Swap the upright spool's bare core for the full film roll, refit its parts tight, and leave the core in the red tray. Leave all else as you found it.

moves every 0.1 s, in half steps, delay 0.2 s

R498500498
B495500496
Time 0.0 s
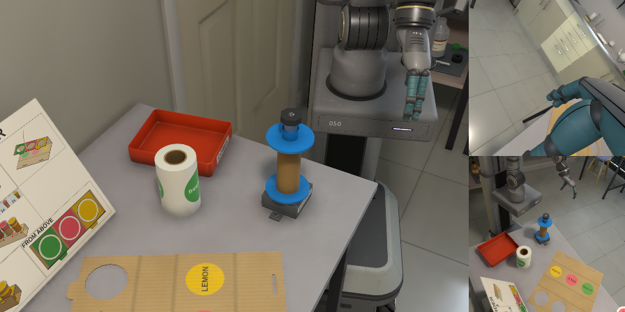C542 R572639439500600500483500401081t513490603i518589604m503590605e573592543

B482500485
B466501472
R501496508 B456501464
B457501464
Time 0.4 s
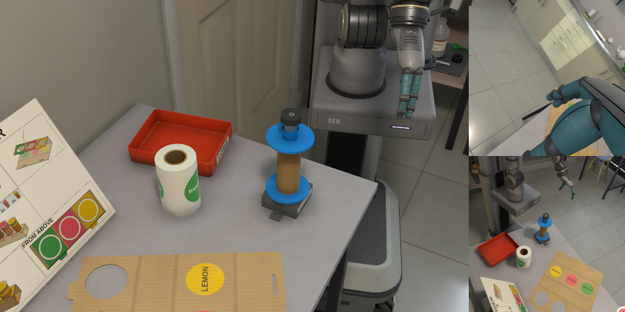C542 R569639443500600501480501402081t513490603i518589604m503590605e573592546

B467501472
B483501486
hold
hold
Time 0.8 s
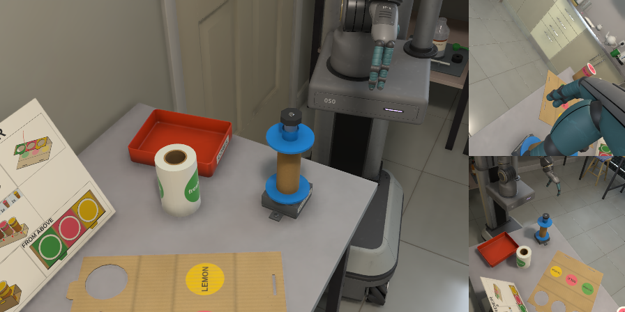C542 R563639461500600500471500404081t513490603i518589604m503590605e577592564

hold
hold
hold
hold
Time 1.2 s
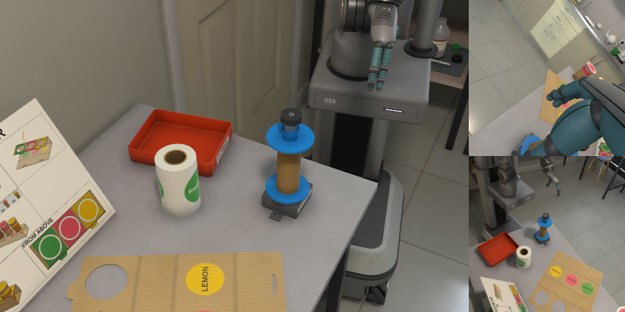C542 R563639461500600500471500404081t513490603i518589604m503590605e577592564

hold
hold
Ri501500500
Ri502500500m501500500
Rm502500500
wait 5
R496498498502502500500
R491494491504512498500
R480490482509526493500
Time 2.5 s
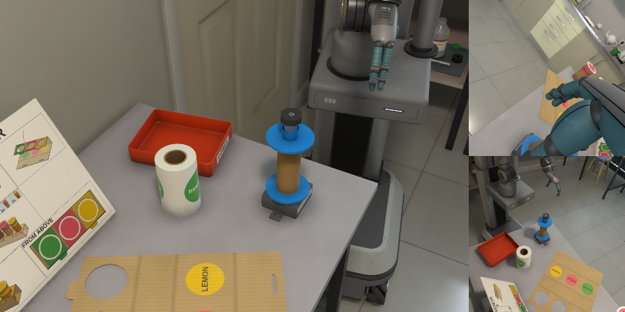C542 R563639461500600500471500404081t513490603i520589604m505590605e577592564

R467484471513544491500
R450478462517562488500
R436474456517582492500
R423472453516598497500
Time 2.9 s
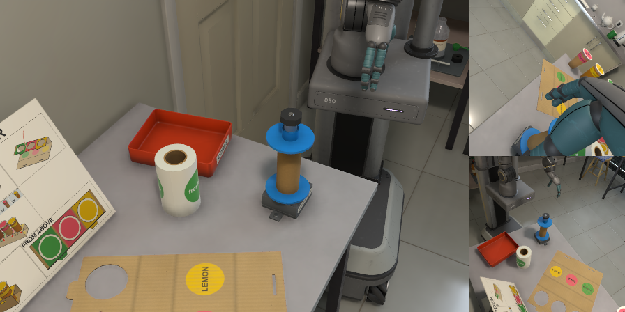C542 R560637458504600505456506410081t513490603i520589604m505590605e577591560

R418472455510610503500
R416474459503616510500
R423476467497614516500
R432480476494604521500
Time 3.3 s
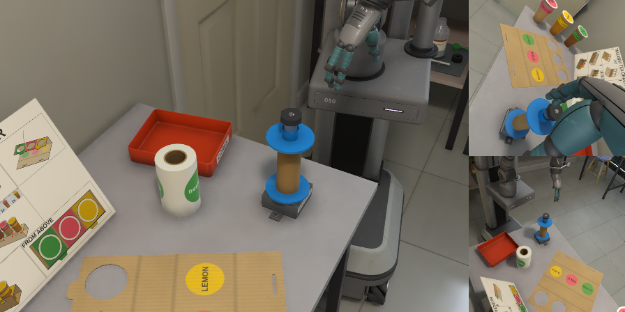C542 R549633451510599510417514447081t513490603i520589604m505590605e573593542

R446482485492588521500
R461486491491566517500
R478492496493540513500
hold
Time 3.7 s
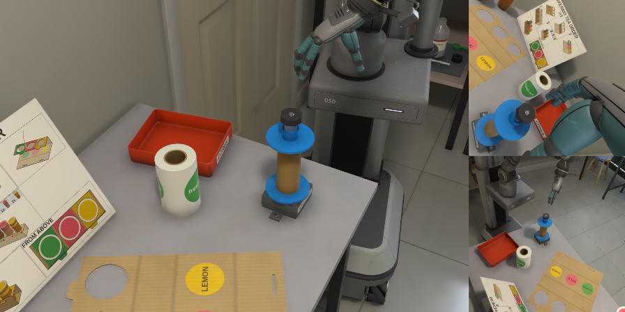C542 R538629447504600503400504500081t513490603i520589604m505590605e571599526

hold
hold
hold
R488512501500486500500t500502501i500495501m500498500
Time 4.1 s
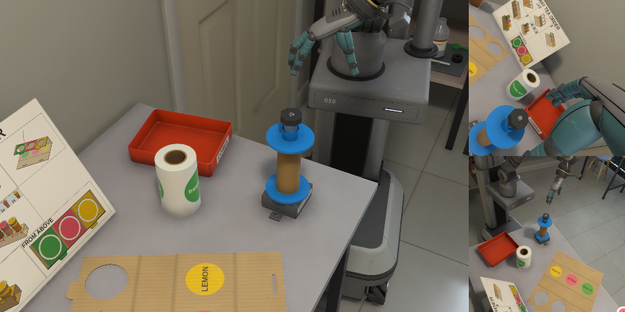C542 R536629446500600500401500512081t513490603i520589604m505590605e571601522

R478524504500470500500t500507501i500490501m500492500
R468536507500454500500t500512501i500486501m500488500
R465544507500446500500t500512501i500490500m500488500
R461548508500440500500i500496500m500495500
R461550508500438500500t500505499i500498500m500495500
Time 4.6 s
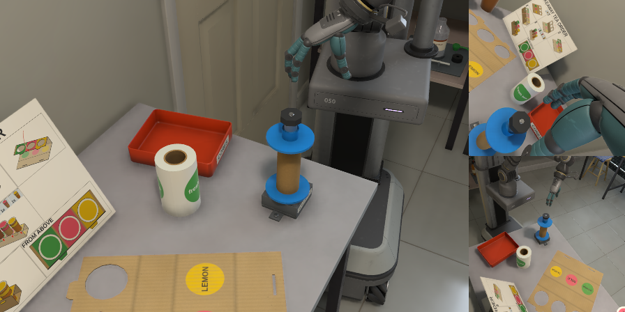C542 R533632447500600500400500499073t513495604i520579606m505582605e570598526

R465552507500438500500t500499499i501500500m500499500
R470552507498440500500t500505500i500493499m500492499
R478552504498444500500t500499500i500499500m500498500
R486552501498452500500t500501499
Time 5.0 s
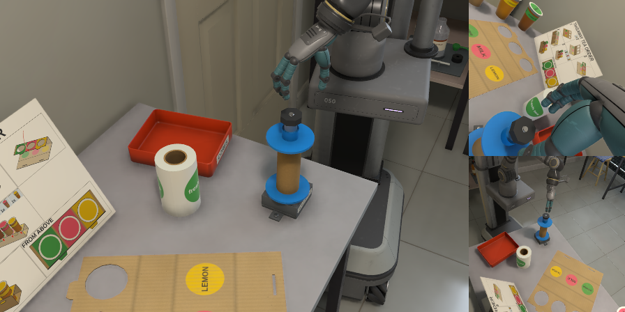C542 R527640448500600501406500466058t513504605i520574606m505575605e570595536

R492554501500466500500t500505500i500498500m500497500
R496554500t501518498i499490499m500491498
R498540500t500501500i500501500m500501500
Rt500494499
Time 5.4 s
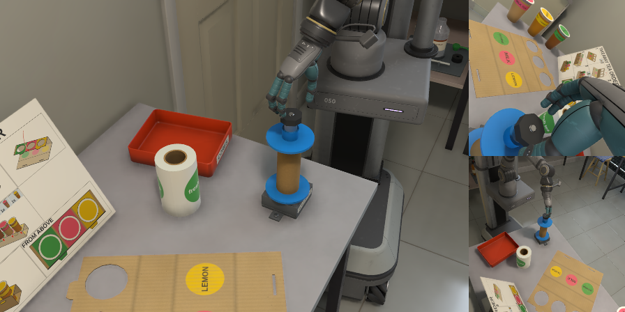C542 R524649448500600500419500441053t513506605i520572605m505572605e569593540

Rt499490500i501507500m500507501
Ri500503500m500503500
Rt500498500i500501500m500501500
hold
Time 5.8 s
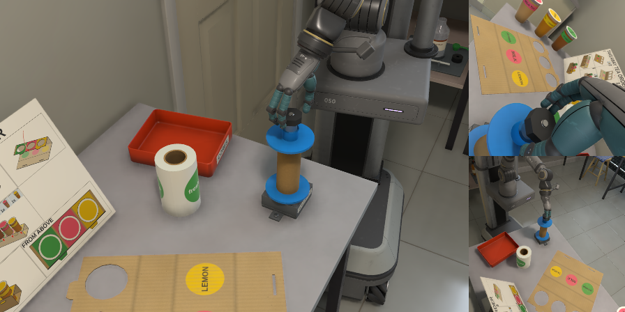C542 R524654449500600500421500439052t513508604i520572605m505572605e569593540

hold
hold
R498500498
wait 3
R496502500t500503500i500497500m500497500
R492502503t500506500i500495500m500495500
Ri500495500m500495500
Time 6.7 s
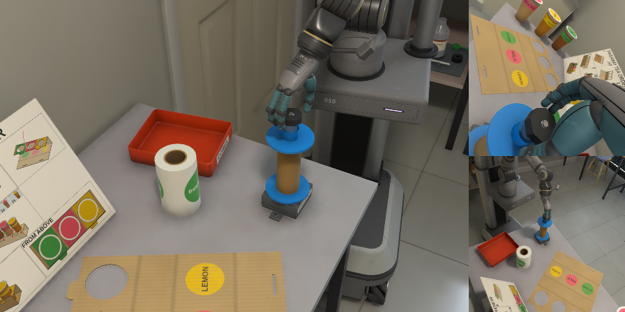C542 R524654448500600500421500439055t513506604i520573605m505573605e569594540

R494502501t500505500i500495500m500495500
Rt500504500i500495500m500495500
Rt500504500i500495500m500495500
Rt500504500i500495500m500495500
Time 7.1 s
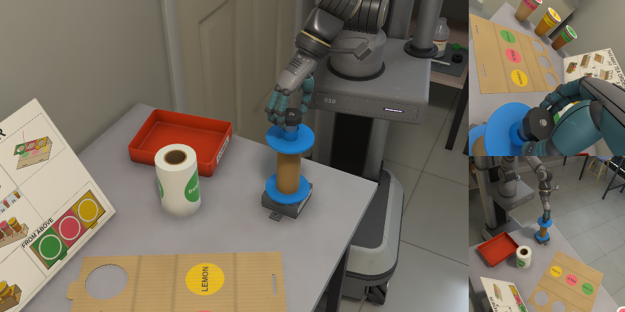C542 R523654449500600500421500439043t513512604i520567605m505567605e569594540

R500500500500494500500t500504500i500495500m500495500
R502500500500462498500t500504500i500501500m500501500
R502500502500426498500t500507499i500496499m500496499
R500500502500400498500t501523494i499487497m500488496
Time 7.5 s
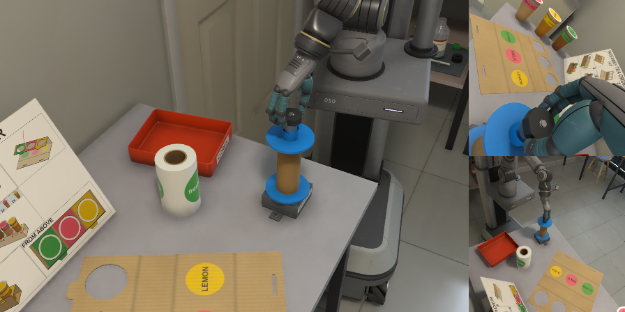C542 R523654449500600500422500437036t513515605i520563606m505563606e569594539

R498498500498388500500t502535486i498477494m500481493
R498498498498380502500t501536484i497476493m500479492
R500498496498370500500t498537483i497475492m500479492
R502496496496362500500t497536483
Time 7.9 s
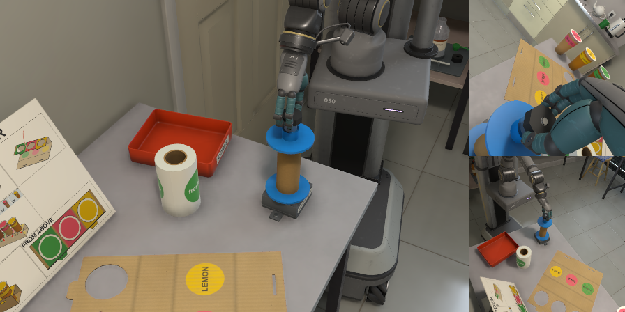C542 R523655449501600502464502407031t519520604i520564605m505562605e567593542

R502496498496356498500t497536483
R500496500496368498500i499476493
R498498500496408498500
Rt501539482i498479494
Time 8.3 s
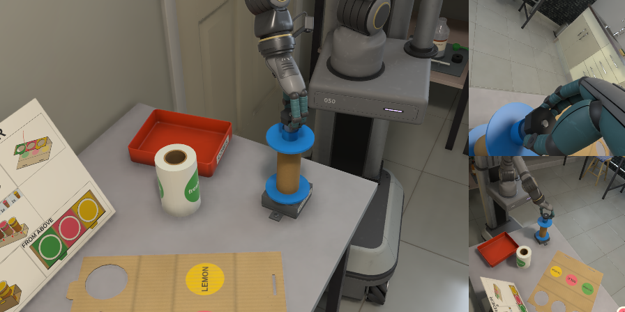C542 R523655449500600502538502407031t514518604i519562605m505561605e557597536

R500498500498480500500
Rt503536485i496482495m499481493
Rt503531488i496484496m499483494
Rt503527491i497486496m499485495
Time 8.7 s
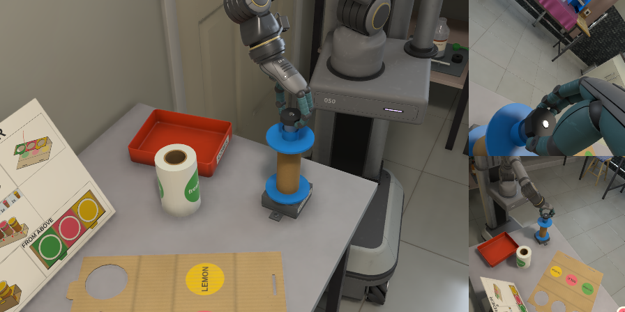C542 R523654449500600500564500423030t511518604i522560605m506562605e549602531

R498498500500498500500t501513497i499493498m500493498
R498498500500496500500t500501500i501500500m501500500
Rt500499500i500501500m500501500
R500498500t500499500i500501500m500501500
R505498493t500499500i500502500m500502500
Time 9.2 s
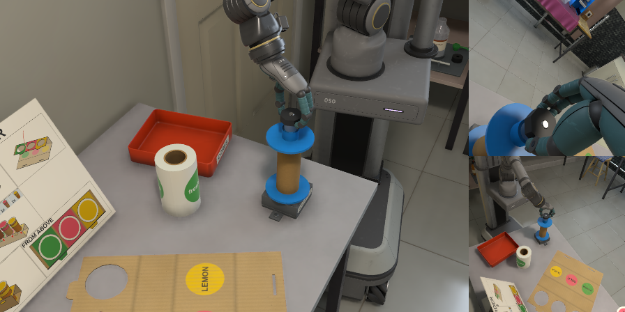C542 R523654449500600500565500424033t511517604i522562605m506563606e549602530

R512500483500504500500t500497500i500503500m500503500
R509500465500508500500t500491500i499508500m500509500
R497500446500512500500t501487499i499513500m500513500
R500500436500512500500t501489499i499510500
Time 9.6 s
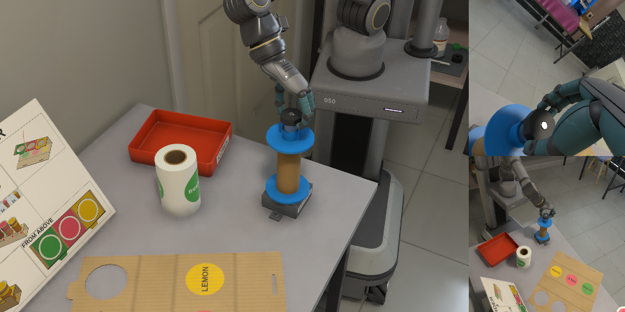C542 R524654448500600500565500424040t512513605i522564606m506565606e549603530

R514500434500514500500m500504499
R538500452500514500500t499500500i499501500
R556498475500514500500t500503501m500499500
R559498507500514498500t505505501
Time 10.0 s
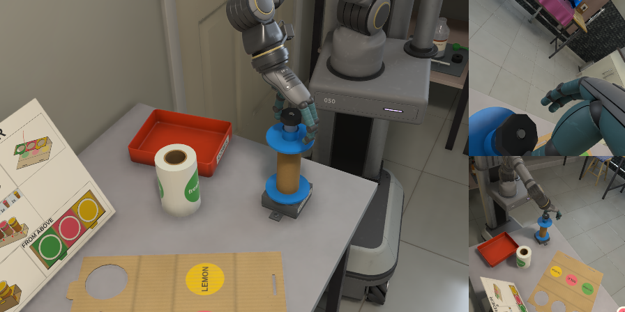C542 R525654438500600500559501420069t511495603i521576606m506577605e548607524

R550498538500516498500t510505501
R521500558500516498500t517503502
R486502568500518500500t519495502
R450504551500518500500t513491500
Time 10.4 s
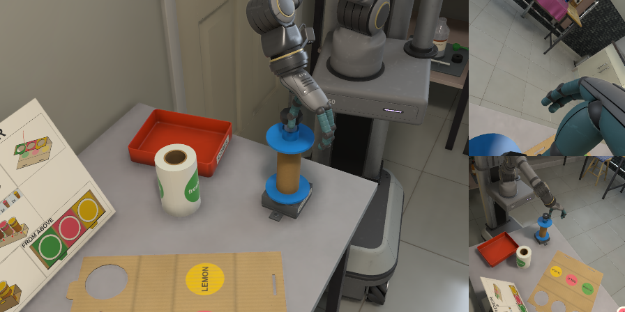C542 R532654437500600500555500416056t499508603i520576606m506576605e552603526

R432502520500516500500t505491499
R436500486500514500500t501493499
R450500458500514500500t496497500
R477500444500514500500t495499501
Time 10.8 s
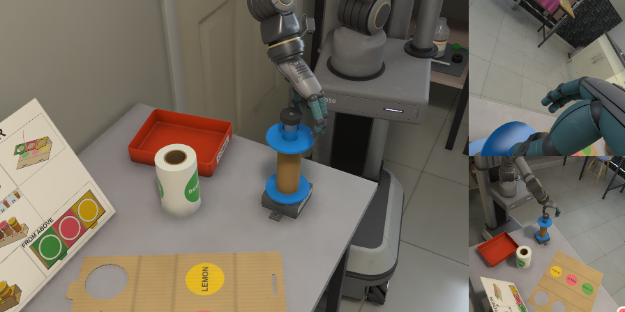C542 R528654445500600500547500412060t521503604i520576606m506576605e555599533

R508500437500514500500t494503501
R540500450500514500500t492508501
R562500474500514500500t496511501
R563500508500516500500t503511501
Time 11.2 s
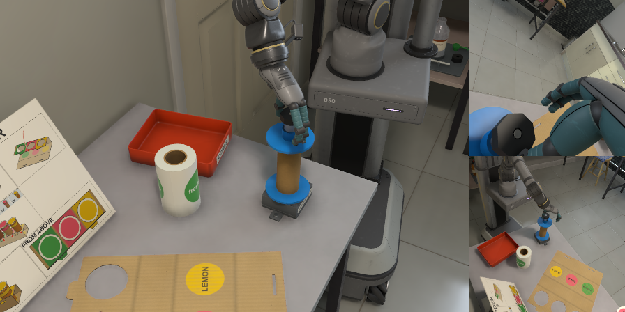C542 R522654439500600500540500408070t515493604i520576606m506576605e551603527

R550500540500516500500t510508501
R519500558500516498500t515501502
R484502566500516498500t514492501
R452504547500516498500t508489500
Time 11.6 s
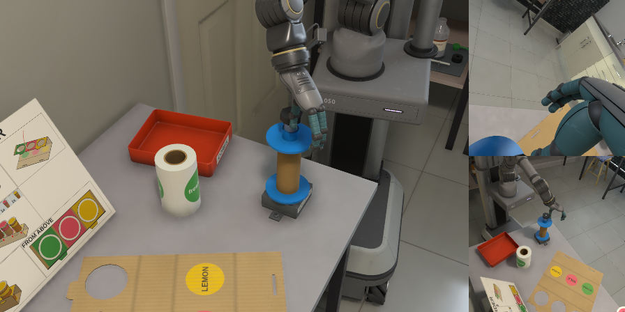C542 R530653436499600500533501406050t503513603i520576606m506576605e556600529

R434502520500516500500t502488500
R436500486500514500500t497490500
R448500459500514500500t495493500
R477500442498514500500t492499500
